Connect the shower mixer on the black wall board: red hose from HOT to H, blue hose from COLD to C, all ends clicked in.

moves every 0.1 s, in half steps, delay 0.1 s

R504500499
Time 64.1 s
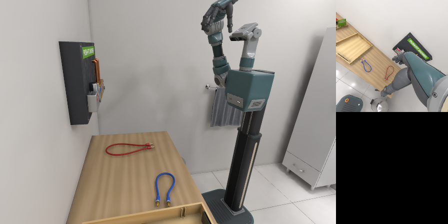C520 R553478458500600501407501462096t515488623i521606624m504606625r487607622l472604602e565464543

Rm500498500
Ri498500500m500481499r500489501l500498501
Ri496500500m500456485r500458494l502476507
Ri495500500m502445462r502437467l506446496
Rm502460457r503451448l507440468
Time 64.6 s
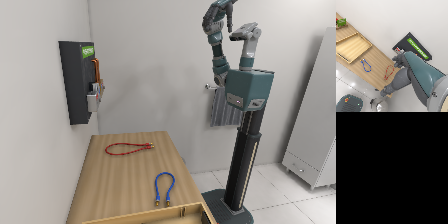C520 R553478458500600500407501462085t515488623i518605624m504571617r487576620l473588608e565464543

Ri498500500m502484470l505463455
Rm501496487l501490465
Rm500499494l500500486
Rm500500496r500500495l500501494
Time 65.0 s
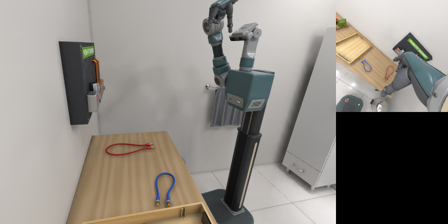C520 R553478458500600500407501462072t515488623i515605624m506544578r490540571l478538564e565464543

Rm500500497 B502502499
B506508498
B512516496
B517525495
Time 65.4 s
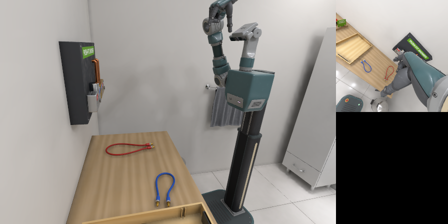C520 R552478457500600500407500463072t515488623i515605624m506543575r490540566l479539560e564464541

B523532493
B528538491
B532543490
B535548489
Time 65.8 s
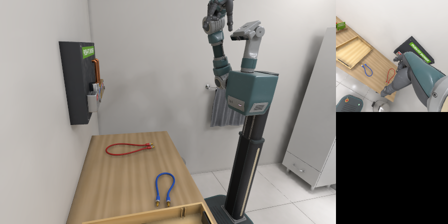C520 R545478438500600501406501465072t515488623i515606624m506543574r490540566l479539560e560464521

B538551488
B540553487
B540554487
B540554487
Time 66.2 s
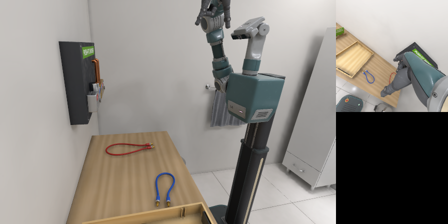C520 R534478413501600501405501469072t515488623i515606624m506543574r490540566l479539560e552464496

B539553487
B538551488
B535548489
B531543490
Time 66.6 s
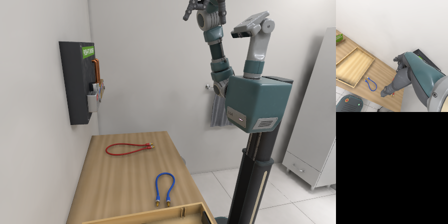C520 R524478392501600501404501472072t515488623i515606624m506543574r490540566l479539560e546464478

B527537491
B523531493
B518524494
B512517496
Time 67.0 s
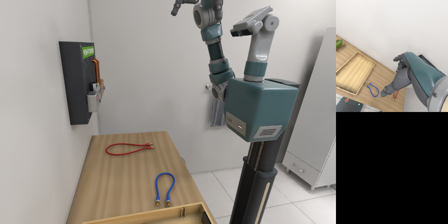C520 R516478374501600501403501474072t515488623i515606624m506543574r490540566l479539560e539464457

B506509498
hold
hold
hold
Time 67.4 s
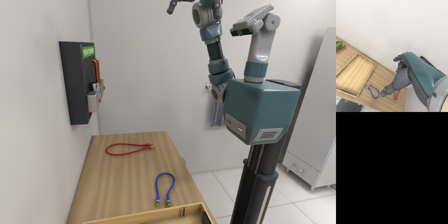C520 R515478372500600501403501475072t515488623i515606624m506543574r490540566l479539560e538464455

hold
hold
hold
hold
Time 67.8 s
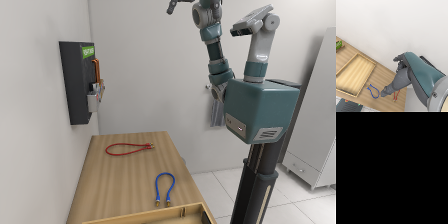C520 R514478373501600500403501475072t515488623i515606624m506543574r490540566l479539560e538464455

hold
hold
hold
R496522508501510504500t500505501i500495501
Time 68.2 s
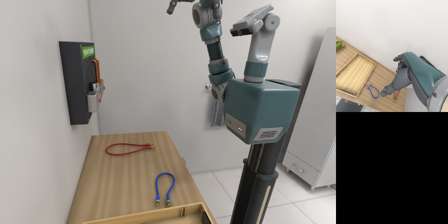C520 R515478373501600500403501475072t515488623i515606624m506543574r490540566l479539560e538464455

R490546519503520507500t500511502i500490502
R487564528504530511500t500512501i500488501
R486576535503538514500t500512500i500487500
R483584541504544516500t500510500i500489500e513494517
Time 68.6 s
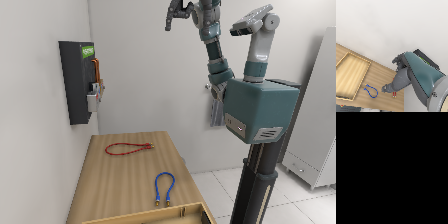C520 R512489378494600503400495492054t515500625i515593626m506543574r490540566l479539560e537464458

R481588541504550516500t500511500i500488500e517494504
R483586541504552516500t500512500i500488500e516494492
R483582541502552516500t500511500i500488500
R483578541502552516500t500509500i500493500
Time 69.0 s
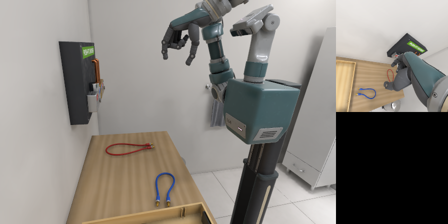C520 R507508388484598509406483528032t515513625i515578625m506543574r490540566l479539560e540463460

R485574540502552516500t500509500i500495500
R484570538502554516500t500503499i500493499e508500459
R484570538500554517500t502522494i503474492m500500497r500500498l500500498e506502455
R487568539499552515500t500501500i500499500m500501500r500501500l501500500e498506456
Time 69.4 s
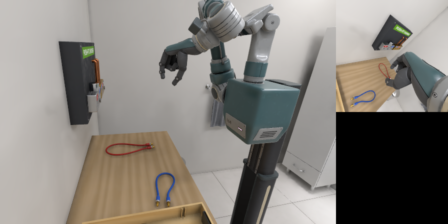C520 R502524397477596517427472562018t515523624i516568625m506543574r490540566l479539560e542463453

R487566539499552515500t501516496i501488496m500500499r500500498l500500499e474516460
R485564540499554515500t499491502i498513503m500500502r500500501l500500501e446528469
R482562539497554514500e428538480
R483562541497552514500m500500501e430538486
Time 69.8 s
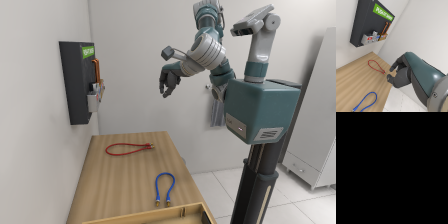C520 R498538406475593526460466585007t516531623i516562624m506544574r490540565l479539559e536466445

R484560542497552514500e438538489
R488558541497554514500e452534490
R486558542497554514500e462530491
R485558540496552512500e466526494
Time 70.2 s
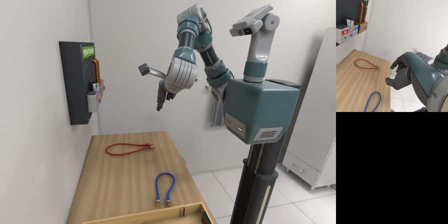C520 R494552416477591533501466594018t515524624i515569625m506544574r490540566l479539560e523474443

R483556541494552513500e462528501
R484554542494554513500e446540522
R485556544495554510500e431554543
R483556547495552510500e429560557
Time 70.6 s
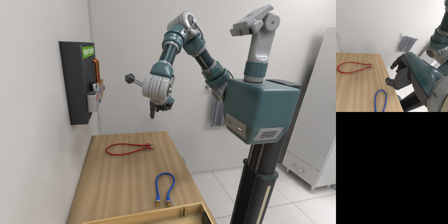C520 R490566427484591539545472585018t515523624i515569625m506544574r490540566l479539560e510484447

R483554545496552512500e435564567
R485554546495554510500e442566573
R485554546495554510500e458558569
R483554547495554510500
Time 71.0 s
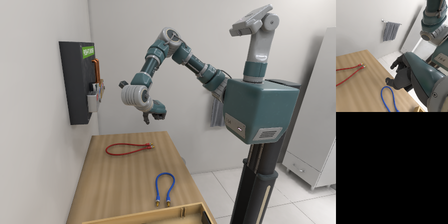C520 R486578437493591540577479560018t515523624i515569625m506544574r490540566l479539560e498497462

R483552547495552510500e478546566
R484552549495552510500e477558581
R483554551495554508500e483568590
R484554553496554508500e490574593
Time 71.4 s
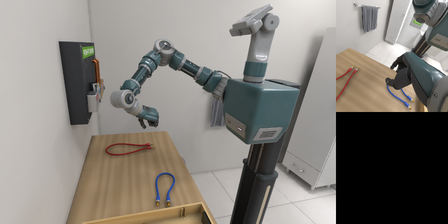C520 R482590448503592538596487525018t515523624i515569625m506544574r490540566l479539560e494509479

R484554553496552508500e500574592
R484554555496552508500e510572588
R485554557496554508500e516570584
R484554559498554507500e521562573
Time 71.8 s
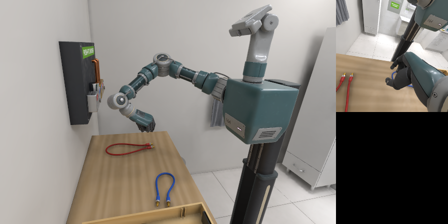C520 R479602460513594532598492484018t515523624i515569625m506544574r490540566l479539560e496524498

R483556562498554507500e528556569
R483558564498554507500e530552562
R482558567500554506500e535556559
R482558571500552504500
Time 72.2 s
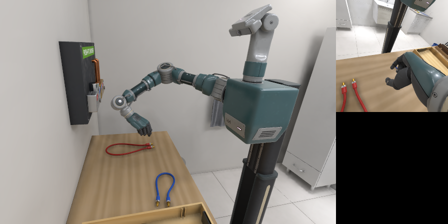C520 R475613473520595526587495450018t515523624i515569625m506544574r490540566l479539560e501533509

R483562575500552504500
R484564577501552504500
R485564578501550504500
R486558571504544505500
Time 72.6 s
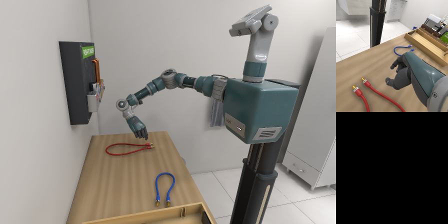C520 R471629491527595516556497418018t515523624i515569625m506544574r490540566l479539560e508545519

R489552562503536503500
R496544546501528502500
R501536532501520502500
R503520514503510501500
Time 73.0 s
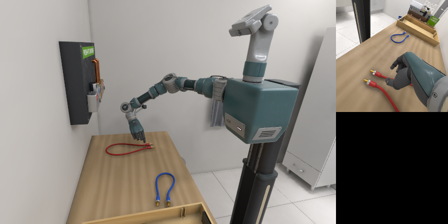C520 R469640502529595510536499407018t515523624i515569625m506544574r490540566l479539560e510550521

hold
R503498497501500502500
R504498499
hold
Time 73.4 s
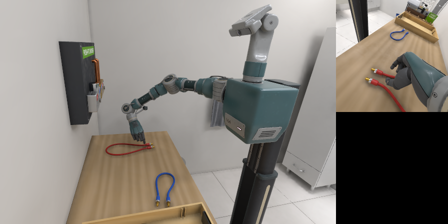C520 R469640503529595511535500406018t515523624i515569625m506544574r490540566l479539560e510551521

hold
hold
R505498496
R507496495
hold
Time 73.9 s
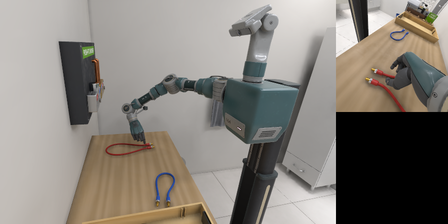C520 R469641503529595511535500406018t515523624i515569625m506544574r490540566l479539560e511551521

hold
hold
R507512495501500497500
R510526492502498495500
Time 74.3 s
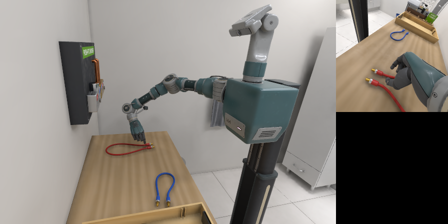C520 R470641502529595511535500406018t515523624i515569625m506544574r490540566l479539560e511550522

R512536493502498495500
R515538494502498495500
R516534496
R513530500
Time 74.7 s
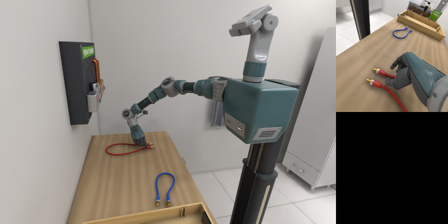C520 R472649501533594513536500407018t515523624i515569625m506544574r490540566l479539560e509555518

R511524502
R509516501
R506508500
hold
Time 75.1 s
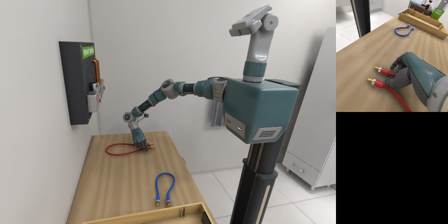C520 R474653502533594513536500407018t515523624i515569625m506544574r490540566l479539560e508558517

Rt500505500i500496500m500500499r500500499
Rt500512498i501489498m500500497r500500497l500500498
Rt502523494i503479494l501500497
Rt504539483i506465483m500500497r500500497
